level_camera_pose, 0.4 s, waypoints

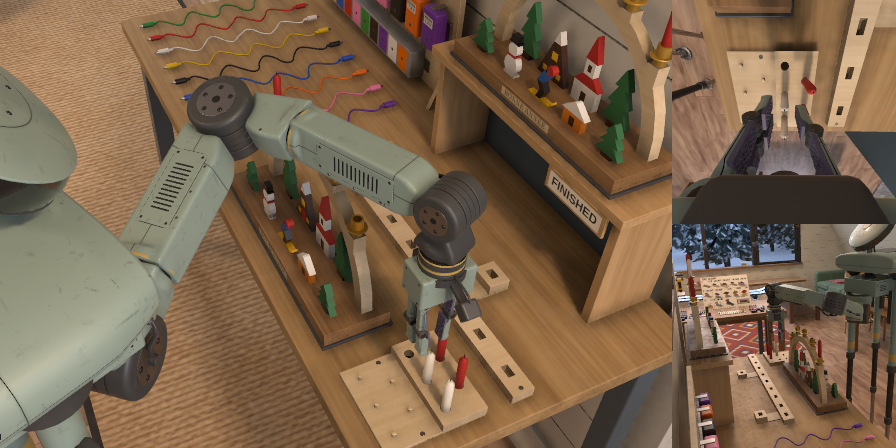R 141 874 693, -1 100 0, 90 1 43, 29. Base. Camera 1004, 0 69 72, 100 -1 0
R535718423499600500590501543029 B500500500

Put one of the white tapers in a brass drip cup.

R536720421500600500590500543029
